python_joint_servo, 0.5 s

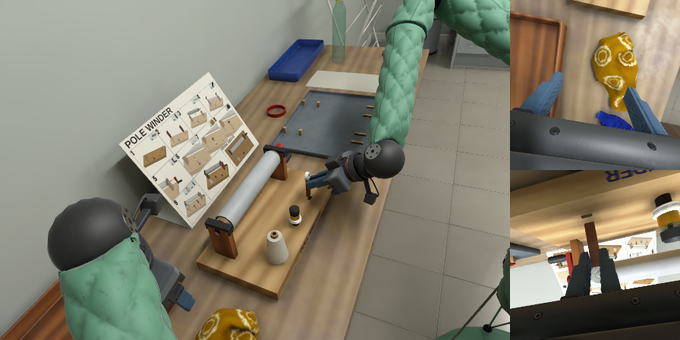R joints 114 13 -114 130 -139 78 -63, 615 147 98, 79 21 -58, -26 96 0, 13. L joints 139 95 -111 113 106 -102 -52, 546 622 258, 18 -22 -96, -96 -26 -12, 82. Torso joints 523. Base. Camera 183 702 732, 59 -50 -63, -72 -68 -13
right.servo_j([1.993, 0.221, -1.993, 2.274, -2.429, 1.361, -1.100])
right.gripper.move(0.013)
left.servo_j([2.425, 1.658, -1.940, 1.975, 1.845, -1.780, -0.912])
left.gripper.move(0.082)
torso.move(0.523)
base.move(0.000, 0.000, 0.000)

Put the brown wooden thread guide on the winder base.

right.servo_j([2.025, 0.183, -1.989, 2.222, -2.256, 1.341, -1.231])
right.gripper.move(0.000)
